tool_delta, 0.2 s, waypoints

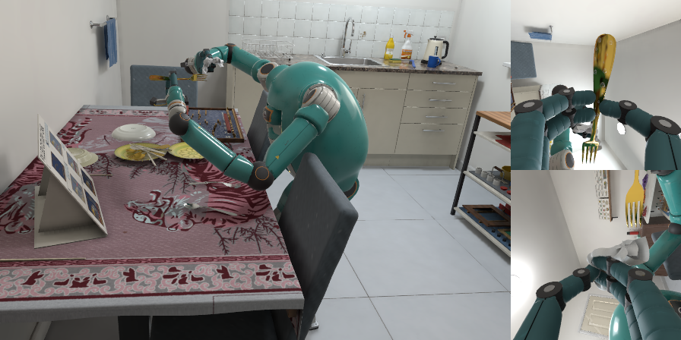R -155 257 1675, 40 -25 -88, 13 97 -22, 0, tips 0 -4 145, 12 4 147, -12 4 148. L -276 306 1522, -27 -43 86, 13 -90 -41, 4, tips 0 12 130, 12 -9 131, -12 -8 131. Base. Camera 690, 2 38 92, 100 -6 0

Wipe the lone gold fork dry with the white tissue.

R499500500500500500500t500512494i500489495m500486494 L500500500500500500497t500496498i500505498m500503498 B500500500
